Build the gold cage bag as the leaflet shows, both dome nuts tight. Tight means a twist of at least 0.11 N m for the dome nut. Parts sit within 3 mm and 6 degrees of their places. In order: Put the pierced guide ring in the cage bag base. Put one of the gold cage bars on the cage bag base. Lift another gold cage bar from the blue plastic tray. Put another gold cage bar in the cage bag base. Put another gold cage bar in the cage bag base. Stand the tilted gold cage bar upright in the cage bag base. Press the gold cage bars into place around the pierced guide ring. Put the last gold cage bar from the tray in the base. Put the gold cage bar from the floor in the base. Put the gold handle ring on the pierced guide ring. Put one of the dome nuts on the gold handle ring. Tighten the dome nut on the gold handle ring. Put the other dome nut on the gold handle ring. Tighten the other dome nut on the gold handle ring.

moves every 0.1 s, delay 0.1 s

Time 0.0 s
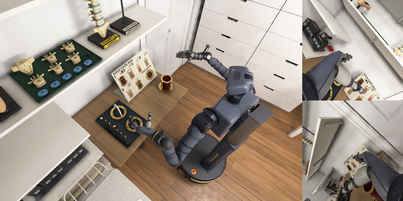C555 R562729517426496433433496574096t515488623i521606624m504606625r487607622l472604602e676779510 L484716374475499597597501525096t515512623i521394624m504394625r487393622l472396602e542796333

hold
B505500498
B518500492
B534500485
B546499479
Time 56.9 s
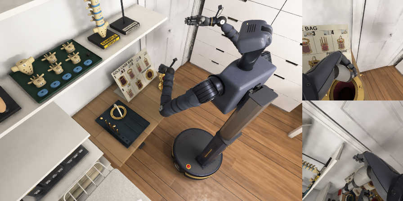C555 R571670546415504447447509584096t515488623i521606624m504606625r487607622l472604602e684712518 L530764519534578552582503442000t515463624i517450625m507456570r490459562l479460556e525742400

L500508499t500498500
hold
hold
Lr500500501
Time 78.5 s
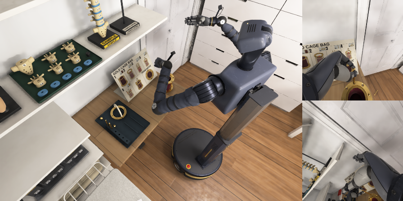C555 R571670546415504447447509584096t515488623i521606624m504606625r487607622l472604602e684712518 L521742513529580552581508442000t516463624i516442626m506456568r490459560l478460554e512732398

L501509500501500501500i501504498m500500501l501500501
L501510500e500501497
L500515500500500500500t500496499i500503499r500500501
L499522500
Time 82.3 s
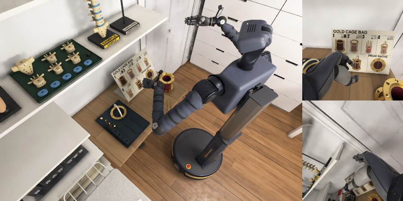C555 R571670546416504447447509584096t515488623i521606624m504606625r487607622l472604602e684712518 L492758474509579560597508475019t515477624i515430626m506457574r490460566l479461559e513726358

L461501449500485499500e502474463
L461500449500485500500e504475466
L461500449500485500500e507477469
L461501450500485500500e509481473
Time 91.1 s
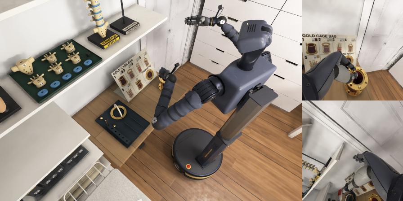C555 R571670546415504447447509584096t515488623i521606624m504606625r487607622l472604602e684712518 L531741489537571561582507443001t515469625i517449625m506457568r490458560l478460555e513731370

L500500500496501500500
L500500500495500499500
L500500501496500499500
hold
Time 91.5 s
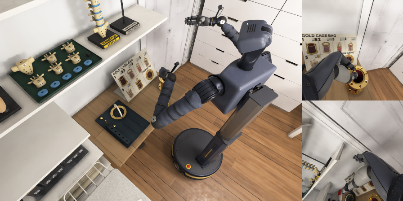C555 R571670546415504447447509584096t515488623i521606624m504606625r487607622l472604602e684712518 L531742489537573557582503442001t515469625i517449625m506457568r490458560l478460555e511730372

L500500500499500500500
hold
hold
L500503500
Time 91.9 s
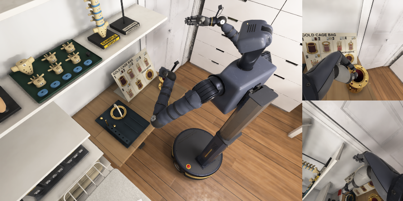C555 R571670546415504447447509584096t515488623i521606624m504606625r487607622l472604602e684712518 L531742489538574556582502442001t515469625i517449625m506457568r490458560l478460555e511730373

L500507500499500500500
L500509500
L500508500
L500505500
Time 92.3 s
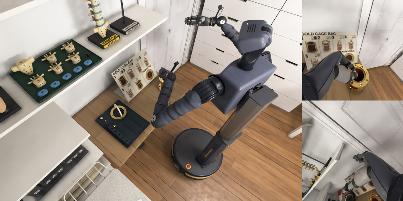C555 R571670546415504447447509584096t515488623i521606624m504606625r487607622l472604602e684712518 L530744489538575555582501442001t515469625i517449625m506457568r490458560l478460555e511731373

hold
Lt500493499i500503499
hold
hold
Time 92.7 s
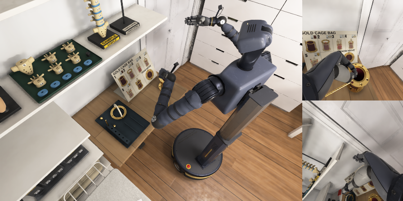C555 R571670546415504447447509584096t515488623i521606624m504606625r487607622l472604602e684712518 L530745489538575555582501442000t515464624i517452624m506457568r490458560l478460555e512731373

Lt500493499
hold
hold
Lt501495498i501502499
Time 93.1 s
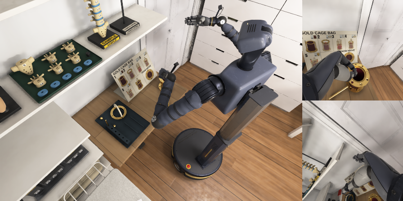C555 R571670546415504447447509584096t515488623i521606624m504606625r487607622l472604602e684712518 L530745489538575555582501442000t515462625i517451625m506457568r490458560l478460555e512731373

Li500502499m500500501r500500501l500500501
Lt500496499i500501500m500500502
Li500501500r500501502l501501502
Ll501501501
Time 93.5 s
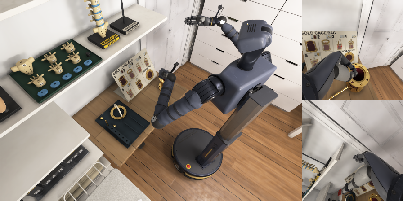C555 R571670546415504447447509584096t515488623i521606624m504606625r487607622l472604602e684712518 L530745489538575555582501442000t515463624i517452625m506457568r490459561l478460555e512731373

Lt501495498i501503499
Lt500497499i501500500
Lt500509502i499486503m500500501
Lt500526503i498467503m500500502r499500501
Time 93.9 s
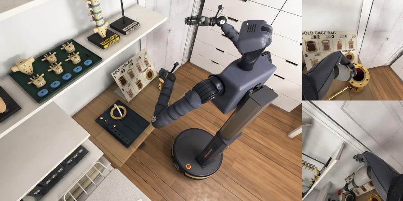C555 R571670546415504447447509584096t515488623i521606624m504606625r487607622l472604602e684712518 L530745489538575555582501442000t515461624i517449626m506457570r491459562l479461556e512731373

Lt500545500i498456500m500500504r500500502l500500502
Lt501537498i499462496m500500504r500500502
Lt501525497r500500502
Lt500513497i500487496r500500502l500500502
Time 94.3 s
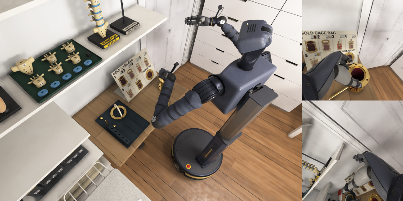C555 R571670546415504447447509584096t515488623i521606624m504606625r487607622l472604602e684712518 L530745489538575555582501442058t515503625i515404627m506457574r490460564l479461558e512731373

hold
hold
L499506497498500501500t500496501i499500500
L497512494496499502500t500489501i500509500
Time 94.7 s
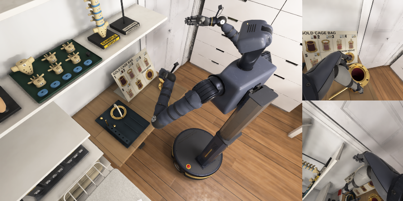C555 R571670546415504447447509584096t515488623i521606624m504606625r487607622l472604602e684712518 L530745489538575555582501442069t515512623i515399625m506457574r490460566l479461560e512731373

L496515493495498503500t500487501i500510500
L496516492494498503500t500488499i500509497
L495521490492498504500t500490493i500510488
L494525489491498505500t500488486i501512483e500499497
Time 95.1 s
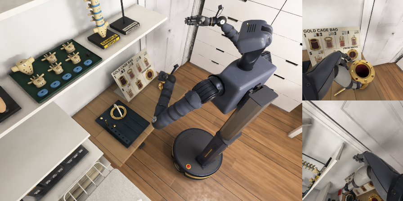C555 R571670546415504447447509584096t515488623i521606624m504606625r487607622l472604602e684712518 L529752486533581549583500444048t515497624i515411624m506457574r490460566l479461560e513731371

L494527488491498506500t501489484i501510485e500500498
L493528487491497506500t501490489i501509493
L493529486490497506500t501488494i501510498
L493528487490497506500i501511500
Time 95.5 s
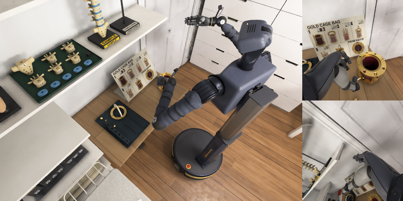C555 R571670546415504447447509584096t515488623i521606624m504606625r487607622l472604602e684712518 L525765480525589538585499447027t516483608i516426608m506457574r490460566l479461560e513732370

L493528487490497506500t501490499i500505500
L494529487490497506500t501496500i500501500
L493529487490497506500t500503500i500502499m500500498r500500499l500500499
L493529487490497505500t500503500i500502500m500499500r499500500l500501500
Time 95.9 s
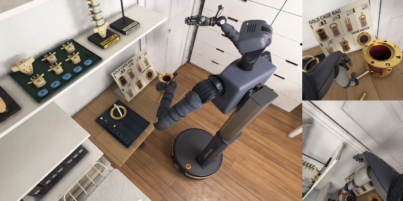C555 R571670546415504447447509584096t515488623i521606624m504606625r487607622l472604602e684712518 L522777474516595526587499451013t517472606i517433608m506457574r490460566l479461560e515734370

L493528488491497505500t500499500e503503503
L493528488491498506500m500500501r500500501
L493527488491498506500t500497500
L494526489491497505500t500499499i500503499m500500499r500500499l501499499
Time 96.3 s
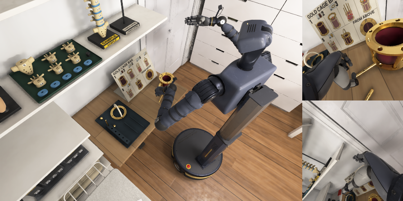C555 R571670546415504447447509584096t515488623i521606624m504606625r487607622l472604602e684712518 L519790468508599512589499455013t517473607i517435608m506456574r490460566l478462560e517736372

L495521491493498504500t500498500i500501500m499500500r500501500l500499500
L496516493495499504500t500499499i500502499m500500499r500500499
L497513494496499503500t500499500i500499500m500500501r500500501
L498510495496499502500
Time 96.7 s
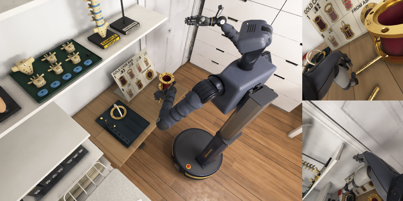C555 R571670546415504447447509584096t515488623i521606624m504606625r487607622l472604602e684712518 L517798464502600503590500457010t517471606i518436607m506456573r490460566l478461560e520738373

L499506497497499501500
L500502499
L500500500
hold
L500501500
L500507499
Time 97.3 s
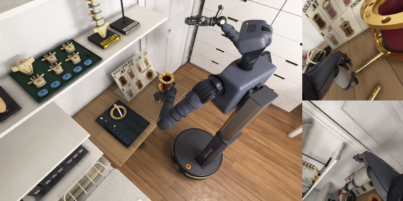C555 R571670546415504447447509584096t515488623i521606624m504606625r487607622l472604602e684712518 L516800463501600500591499458010t517471606i518435607m506456574r490460566l478461560e521739374

L500513499
L500516499501500501500
L500516499
L500513499
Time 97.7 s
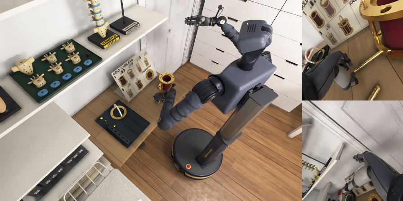C555 R571670546415504447447509584096t515488623i521606624m504606625r487607622l472604602e684712518 L516805462500600500591500458010t517471606i518435607m506456574r490460566l478461560e522740374

L500509499e500501502
Le499500502
L500501500
hold
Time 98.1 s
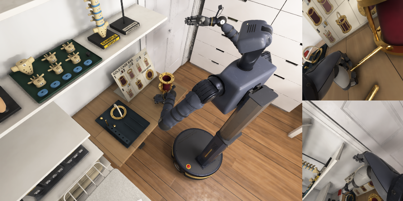C555 R571670546415504447447509584096t515488623i521606624m504606625r487607622l472604602e684712518 L516809462500600500591500458010t517471606i518435607m506456574r490460566l478461560e523741374

hold
Lt500496500i500504500
hold
Lt500496500i500505500
Li500505500
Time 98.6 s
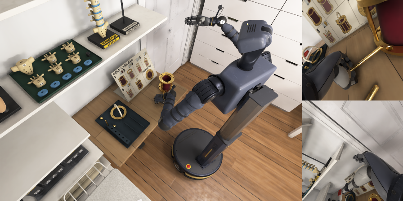C555 R571670546415504447447509584096t515488623i521606624m504606625r487607622l472604602e684712518 L516809462500600500591500458005t517468606i518438608m506456574r490460566l478461560e523741374

Lt500498500i500505500
Lt500498500i500505500
Lt500498500i500505500
Lt500501500i500501500
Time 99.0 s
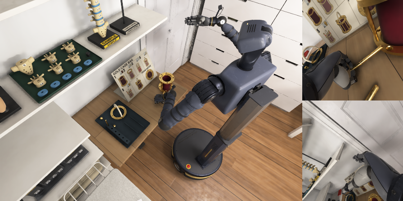C555 R571670546415504447447509584096t515488623i521606624m504606625r487607622l472604602e684712518 L516809462500600500591500458001t517465606i518443608m506456574r490460566l478461560e523741374

Lt501499499i501502498m500500498r500500498l501500499
Lt501498498i501503497m500500497r500500497l501500497
Lt501496498i501504498m500500497
Lm500500497r500500497l501500497
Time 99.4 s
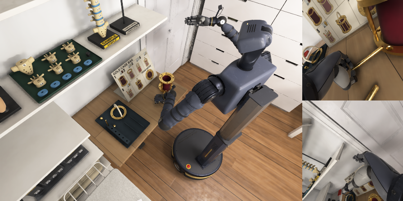C555 R571670546415504447447509584096t515488623i521606624m504606625r487607622l472604602e684712518 L516809462500600500591500458000t518465606i519444607m506456572r490460564l479461558e523741374

Lm500500497r500500497
Lt500496499m500500497l500500498
Lm500500497r500500497l500500498
Lm500500497l500500498
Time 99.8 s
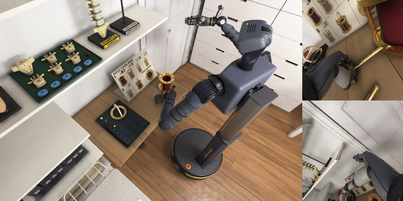C555 R571670546415504447447509584096t515488623i521606624m504606625r487607622l472604602e684712518 L516809462500600500591500458000t518465606i519445608m506456568r490460561l479460555e523741374

hold
Lm500499498r500499498l500499498
hold
hold
Lm500500499r500498499l500499500
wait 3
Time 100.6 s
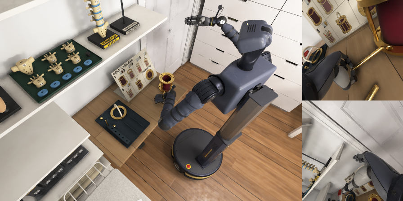C555 R571670546415504447447509584096t515488623i521606624m504606625r487607622l472604602e684712518 L516809462500600500591500458000t518465606i519445608m506455564r490458557l478459552e523741374

hold
L500496500
L500493500
L500491499
L500490499
L500488500
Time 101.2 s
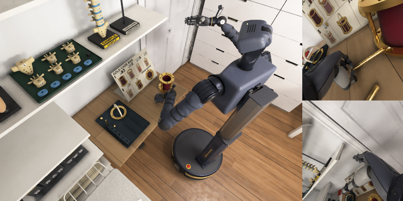C555 R571670546415504447447509584096t515488623i521606624m504606625r487607622l472604602e684712518 L516807462500600500591500458000t517465606i519445608m506455564r490458557l478459552e522740374

L500485500
L500479500
L500474500
L500471500e490492501
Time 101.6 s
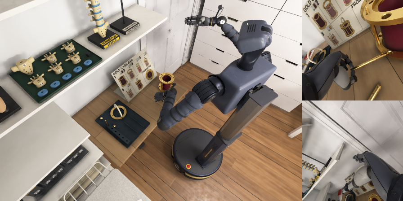C555 R571670546415504447447509584096t515488623i521606624m504606625r487607622l472604602e684712518 L516800462500600501591500458000t517465606i519445608m506455564r490458557l478459552e521739373

L499470500
L500469501
L500470500
L500470500
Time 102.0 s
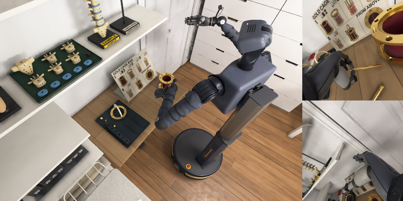C555 R571670546415504447447509584096t515488623i521606624m504606625r487607622l472604602e684712518 L516787462500600501591501458000t517465606i519445608m506455564r490458557l478459552e517736373

L500471500
L500473500
L500478500
L499487501
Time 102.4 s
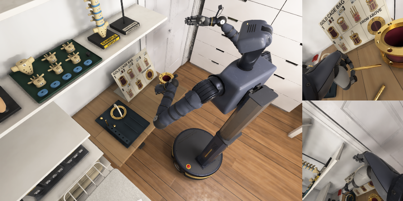C555 R571670546415504447447509584096t515488623i521606624m504606625r487607622l472604602e684712518 L517775462500600501591500458000t517465606i519445608m506455564r490458557l478459552e515734374

L500496500
hold
hold
L500488500e495496504
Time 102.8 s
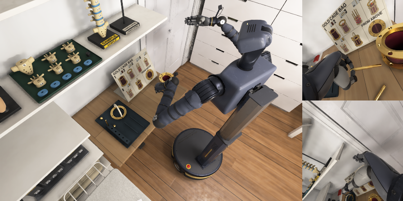C555 R571670546415504447447509584096t515488623i521606624m504606625r487607622l472604602e684712518 L516772462500600501591500458000t517465606i519445608m506455564r490458557l478459552e514733375

L500476500e493494507
L500469500e493494509
L500468501e494495511
L501466503e494495515
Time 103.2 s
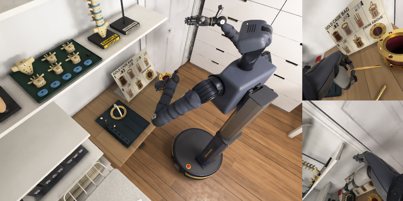C555 R571670546415504447447509584096t515488623i521606624m504606625r487607622l472604602e684712518 L516764462500600501591501458000t517465606i519445608m506455564r490458557l478459552e512732377

L503467504499502501500
L504475507500507504500
L505485509500513507500
L507492511500516508500
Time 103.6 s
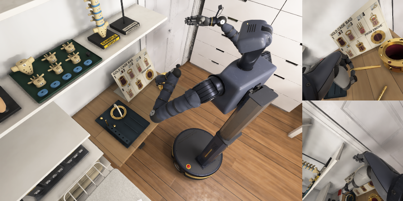C555 R571670546415504447447509584096t515488623i521606624m504606625r487607622l472604602e684712518 L517751464497600500589503454000t517465606i519445608m506455564r490458557l478459552e509730383

L508495513500517508500
L509496515501517508500
L509497515501517508500
L509497514501517509500
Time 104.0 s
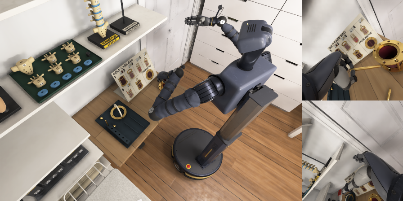C555 R571670546415504447447509584096t515488623i521606624m504606625r487607622l472604602e684712518 L520748469485599502574513434000t517465606i519445608m506455564r490458557l478459552e507728385

L509497512501517509500
L509497512501517508500
L509498512500517508500
L509498512500516508500e494493503
